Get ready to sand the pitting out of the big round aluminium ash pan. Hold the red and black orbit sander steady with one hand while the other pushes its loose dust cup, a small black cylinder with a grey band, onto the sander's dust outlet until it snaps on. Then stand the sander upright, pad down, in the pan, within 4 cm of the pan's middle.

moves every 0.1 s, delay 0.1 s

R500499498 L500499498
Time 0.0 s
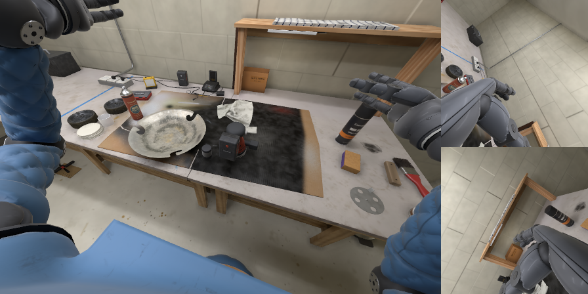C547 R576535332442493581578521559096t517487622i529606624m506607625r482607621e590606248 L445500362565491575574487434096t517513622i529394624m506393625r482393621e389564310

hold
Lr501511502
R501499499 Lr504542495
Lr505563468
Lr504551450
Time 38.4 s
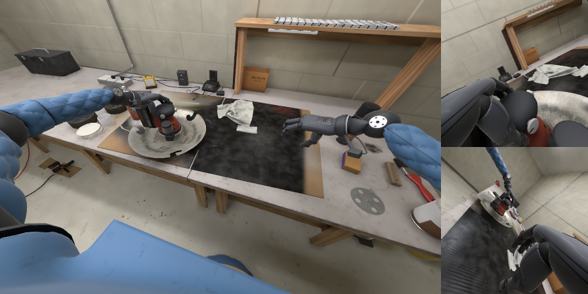C547 R567596353481592533420466550064t517506623i527587625m506587625r487541566e622566255 L428604407534593514466526410071t514495624i528403624m506411625r484415621e381550305

hold
hold
hold
hold
R501498497 L502492498
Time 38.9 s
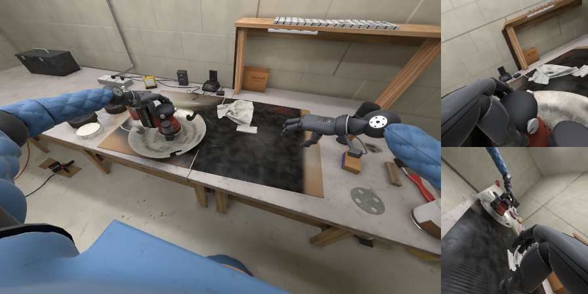C547 R567596353481592533420466550064t517506623i527587625m506587625r487541566e622566255 L428604407534593514466527410071t514495624i528403624m506411625r484415621e381550306

hold
hold
L500494497
hold
L500496498
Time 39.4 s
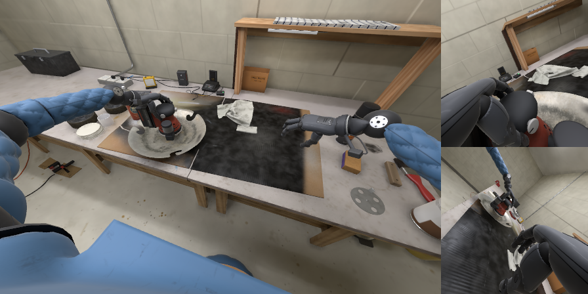C547 R567596353481592533420466550064t517506623i527587625m506587625r487541566e622566254 L429603406534593514466527410071t514495624i528403624m506411625r484415621e381550306

L501506497499500500500
L503516495499500499500e506510506
L502515496499500499500e506509505
L500506498e505505504
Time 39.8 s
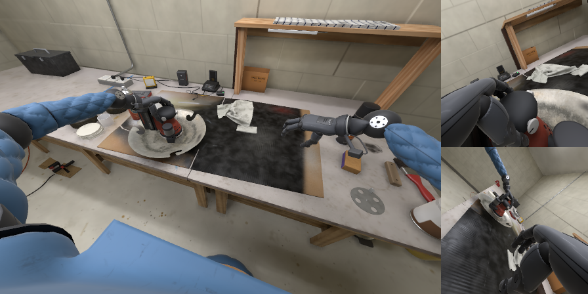C547 R567596353481592533420466550064t517506623i527587625m506587625r487541566e622566255 L429609406536592513466526410071t514495624i528403624m506411625r484415621e382552306

L500498498e504502505
Le503500503
hold
hold
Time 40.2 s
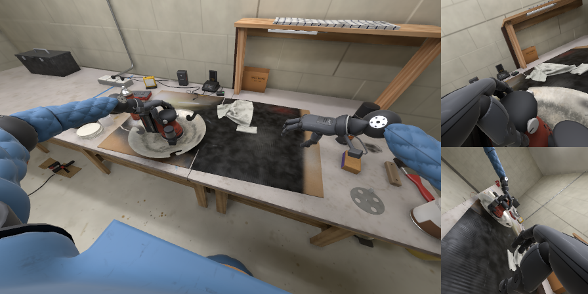C547 R567596353481592533420466550064t517506623i527587625m506587625r487541566e622566255 L429611406537592513467527410071t515494624i528403624m506411625r484415621e383554306

L500501498500500500500t505463495i498527500m500513498
Lt501487500i499509501m500505500
Lt500501500i500499500m500499500r500499500
Li500499500m500499500r500498500
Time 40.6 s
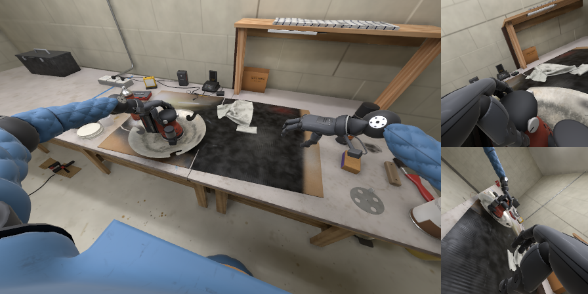C547 R567596353481592533420466550064t517506623i527587625m506587625r487541566e622566255 L429611406538592513467527410073t515495624i528402624m506410625r484415621e383554307

Lt499502500i500499500m500499500r500497500
Lt499502500i500499500m500498500r500497500
Lt499506500i500496500m500493500r499493500
Lt501513498i501493499m500487499r499488500
